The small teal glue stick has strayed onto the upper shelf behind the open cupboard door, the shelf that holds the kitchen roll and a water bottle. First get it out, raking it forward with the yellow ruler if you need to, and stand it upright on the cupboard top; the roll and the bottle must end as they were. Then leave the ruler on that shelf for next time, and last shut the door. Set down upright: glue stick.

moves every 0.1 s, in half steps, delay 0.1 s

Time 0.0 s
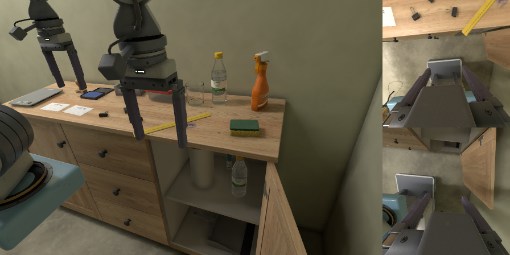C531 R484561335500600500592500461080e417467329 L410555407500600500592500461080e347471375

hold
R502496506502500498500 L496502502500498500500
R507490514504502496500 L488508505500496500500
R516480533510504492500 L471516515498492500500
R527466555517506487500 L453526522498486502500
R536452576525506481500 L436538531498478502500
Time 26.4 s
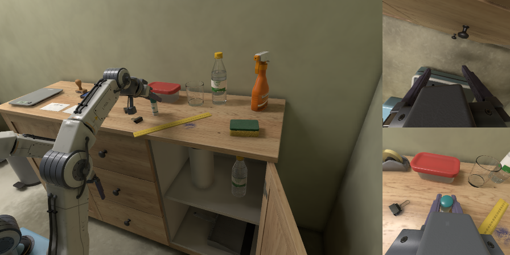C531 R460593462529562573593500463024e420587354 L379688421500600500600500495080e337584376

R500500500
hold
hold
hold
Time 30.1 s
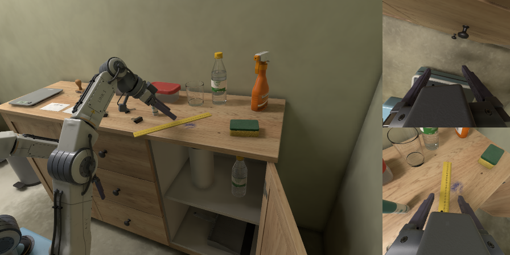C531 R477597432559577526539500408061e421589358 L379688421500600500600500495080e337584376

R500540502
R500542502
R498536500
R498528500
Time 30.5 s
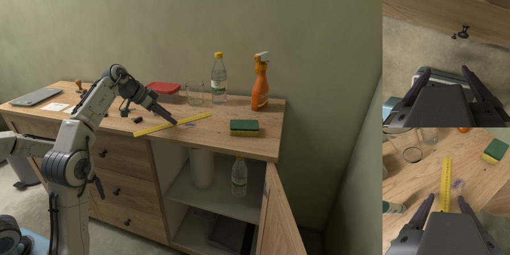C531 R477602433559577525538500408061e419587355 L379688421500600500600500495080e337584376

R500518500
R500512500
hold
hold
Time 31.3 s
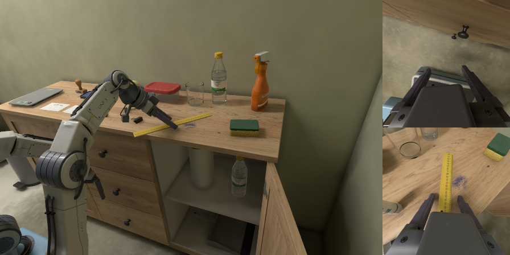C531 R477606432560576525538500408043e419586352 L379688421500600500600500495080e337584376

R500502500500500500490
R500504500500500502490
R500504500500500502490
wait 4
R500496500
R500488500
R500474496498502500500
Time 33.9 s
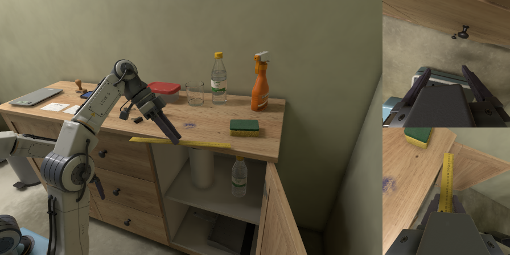C531 R485599389554580473491474404033e422586351 L379688421500600500600500495080e337584376

R510540462476482533500
R507540472478476533500
R507542480482472533500
R505540484484470533500
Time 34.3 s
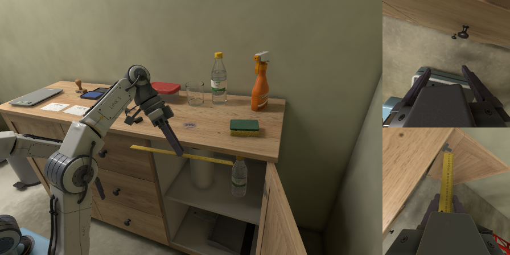C531 R487606382543583465504460409033e425587350 L379688421500600500600500495080e337584376

R505540488488470533500
R504540490490468534500
R504540492492468534500
R504540494492466534500
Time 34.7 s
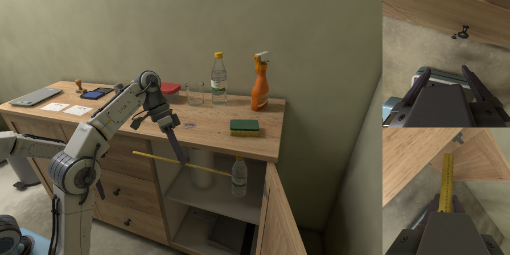C531 R488612380533588465527456414033e427587350 L379688421500600500600500495080e337584376

R502540494494466534500
R502540496496464534500
R502542496498464534500
R502542496500462532500
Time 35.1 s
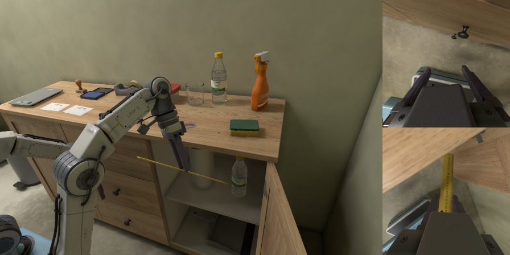C531 R488619379522592467550460423033e429587349 L379688421500600500600500495080e337584376

R504542496502462532500
R502540498504462532500
R502542498504462532500
R502540500507462530500
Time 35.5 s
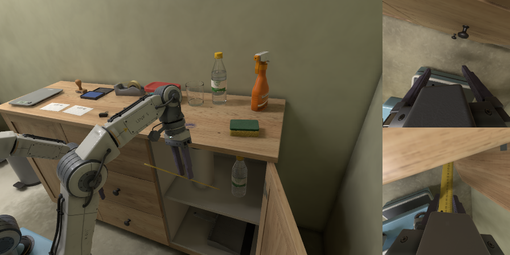C531 R489625379512595471571472436033e432588349 L379688421500600500600500495080e337584376

R502542500509462530500
R502542500511462531500
R502542500513462529500
R502540500513462529500
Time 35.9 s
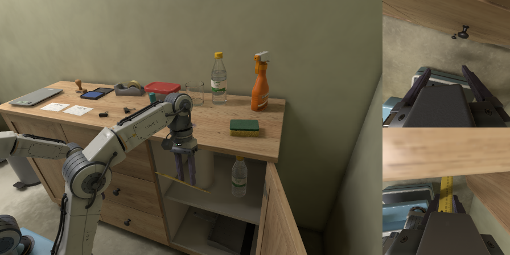C531 R489632379501597476587488452033e434589348 L379688421500600500600500495080e337584376

R502540500515462527500
R502540502517462527500
R502540502519464525500
R502540502521464525500
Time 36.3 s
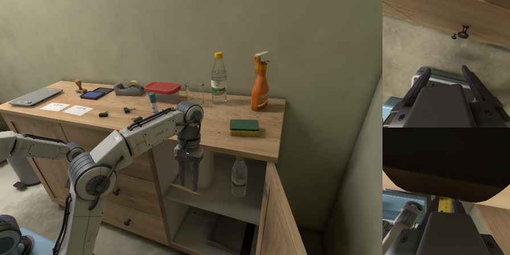C531 R490639379490598483596505471033e437589348 L379688421500600500600500495080e337584376

R502540502521464523500
R502540504523464521500
R502540504523464521500
R502540504525466519500
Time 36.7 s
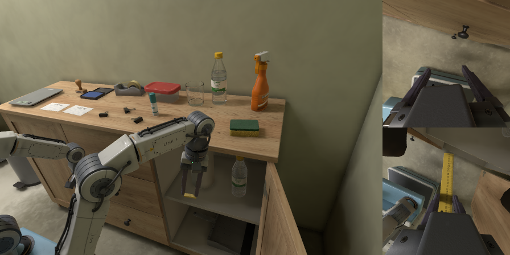C531 R490645379479597491598520492033e441590347 L379688421500600500600500495080e337584376

R502540504525466519500
R502538504527466517500
R502540506527466517500
R504538506529468515500
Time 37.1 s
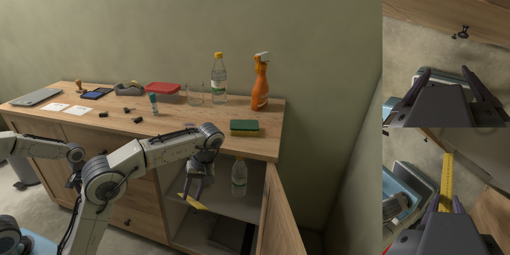C531 R490652380470595499594530514033e445592346 L379688421500600500600500495080e337584376

R502540508529468513500
R502540506529468513500
R502540508529468511500
R504540508529468511500
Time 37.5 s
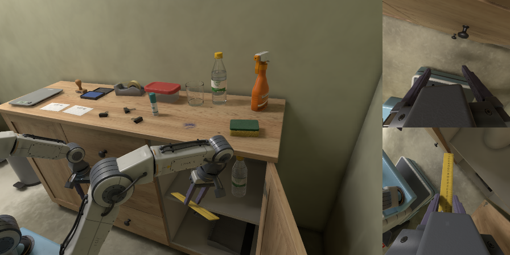C531 R490658381461592508587534536033e449594346 L379688421500600500600500495080e337584376

R502540508532468509500
R502540510532468507500
R502542508530466505500
R500542510530466505500
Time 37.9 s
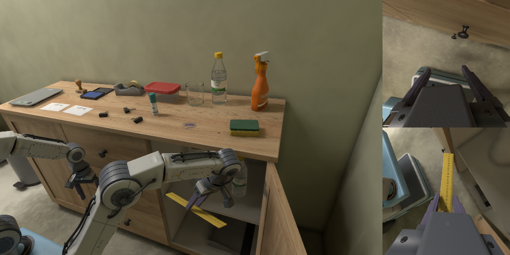C531 R491664382454587516577531556033e453596346 L379688421500600500600500495080e337584376

R500544510530466505500
R499544512530466503500
R499544512530466503500
R499544512530466501500
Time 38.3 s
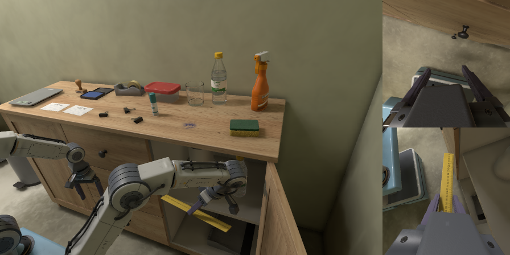C531 R491671384448583520564522574033e458600346 L379688421500600500600500495080e337584376

R499544512530468501500
R499542512528470499500
R500538510526472499500
R500530508520478499500
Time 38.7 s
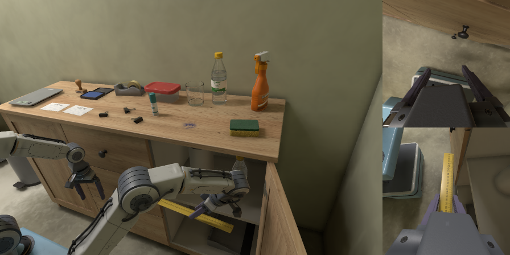C531 R491678386443579524549509587033e462603347 L379688421500600500600500495080e337584376

R500520506514484499500
hold
R500504502504496500500
hold
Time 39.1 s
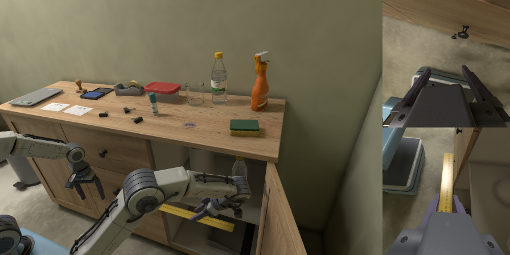C531 R491683387441577525539500592033e465606348 L379688421500600500600500495080e337584376

hold
hold
R504504508
R507508518
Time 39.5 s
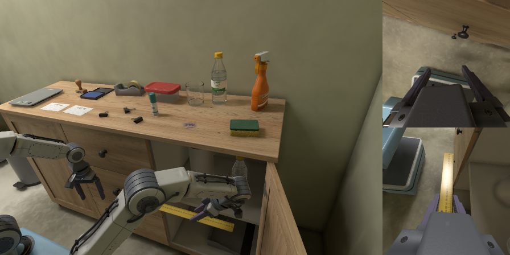C531 R491683387441577525539500592033e465606348 L379688421500600500600500495080e337584376

R514514537498498502500
R522520551
R531528568498498504500
R534532580498498502500
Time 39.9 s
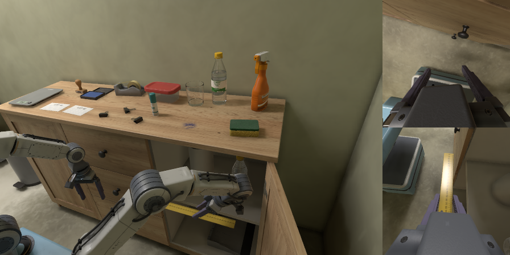C531 R493685393440576524538501593033e467609351 L379688421500600500600500495080e337584376

R536534584
R532534582
R530532576502502498500
R527532569
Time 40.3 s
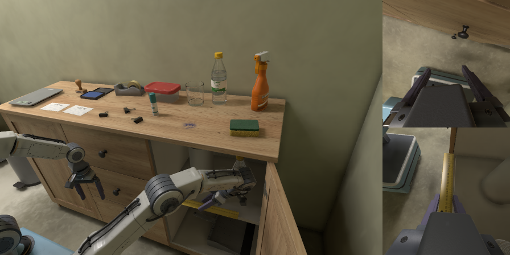C531 R499690406439576522537502593033e474621359 L379688421500600500600500495080e337584376

R523530557504504498500
R518528545
R513524529502502498500
R507520518
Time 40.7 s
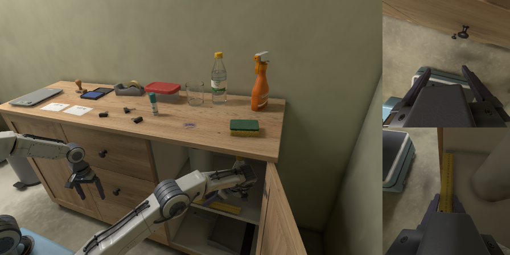C531 R502695415440576524538501592033e477632364 L379688421500600500600500495080e337584376

R504516508
R502512504
hold
R500504500500500500514
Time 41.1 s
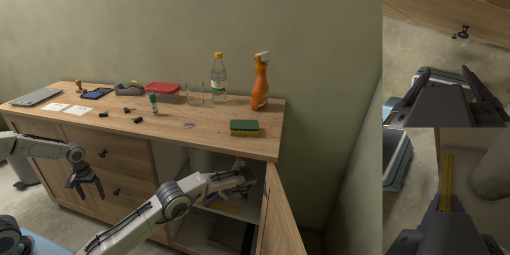C531 R503698416441577525539500592033e478635366 L379688421500600500600500495080e337584376

R500502500
hold
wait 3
R500496502
R500490500500502500497
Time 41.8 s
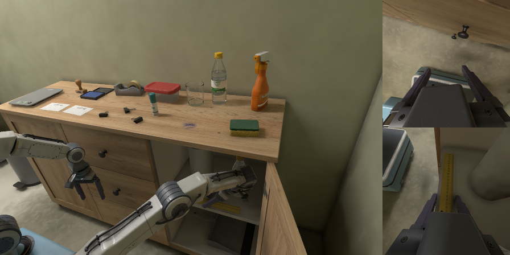C531 R503698416440576525538500592046e478635366 L379688421500600500600500495080e337584376

R498480498498506502500
R498468496498512504496
R496460492494522506500
R495452488494530508495
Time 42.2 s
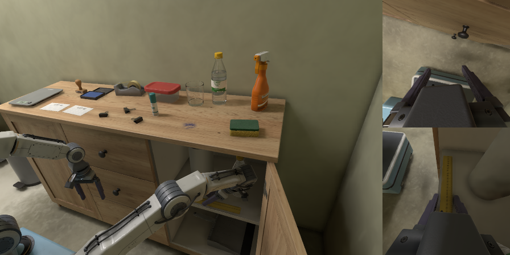C531 R503695416441576526542501591039e478633365 L379688421500600500600500495080e337584376

R495452484492538510500
R497452482491542512496
R499452482491542514500
R501452480493542514495
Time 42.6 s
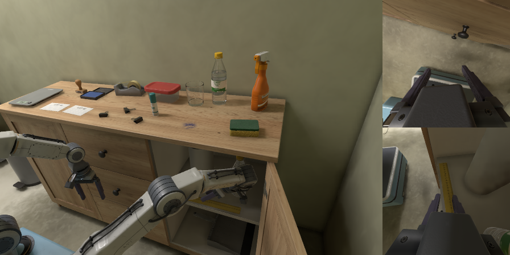C531 R502687414443574535559508580030e475624361 L379688421500600500600500495080e337584376

R507452478493542514500
R511448476495542514495
R517444473495542514500
R521436469495542512494
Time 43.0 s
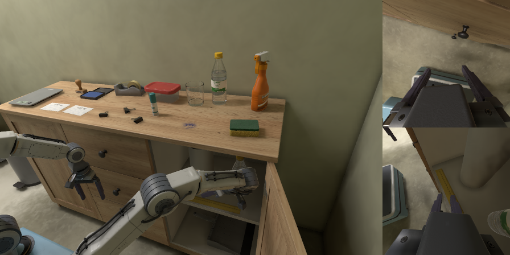C531 R503679410447571546575515564020e472616355 L379688421500600500600500495080e337584376

R528432465496542510500
R532426463496542508495
R536424460494542506500
R538422458494540504500
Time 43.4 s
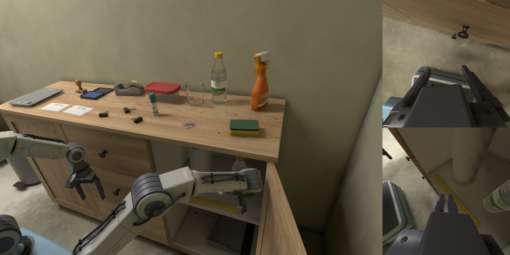C531 R508668405455570555587521544009e469610348 L379688421500600500600500495080e337584376

R540420458494540502500
R544418456496538500491
R546416454496540498500
R546414452496540498500
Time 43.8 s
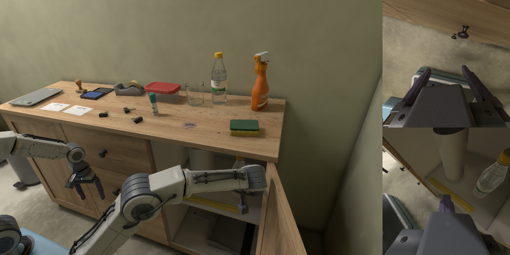C531 R514656398467571562594523523000e465604342 L379688421500600500600500495080e337584376

R546412450498540498500
R548412450498540498500
R548414450500540496500
R546416450500542496500
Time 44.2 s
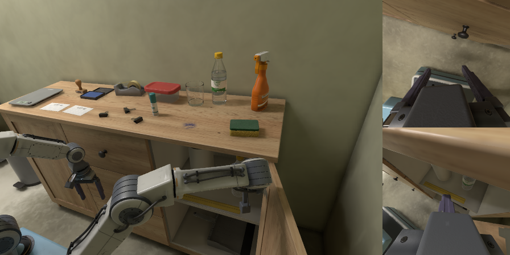C531 R522642390482573566598522502000e461600337 L379688421500600500600500495080e337584376

R546418450502542496500
R546418448502542496500
R548420448504542494500
R549422446504542494500
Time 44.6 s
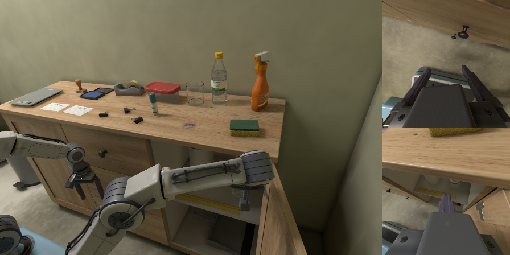C531 R529629382500572569596520479000e458598333 L379688421500600500600500495080e337584376

R549424444506544496500
R549428444508544496500
R549434442508544498500
R551442442508544498500
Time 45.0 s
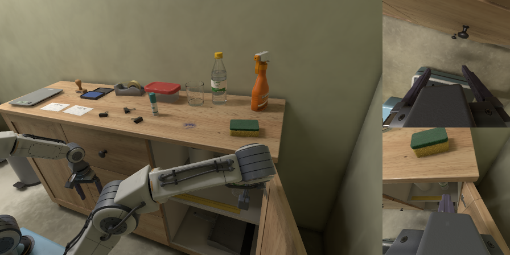C531 R537617373518570569589519458000e457596329 L379688421500600500600500495080e337584376

R553452440510544500500
R557464439510546502500
R559478437512546505500
R561490435512546509500
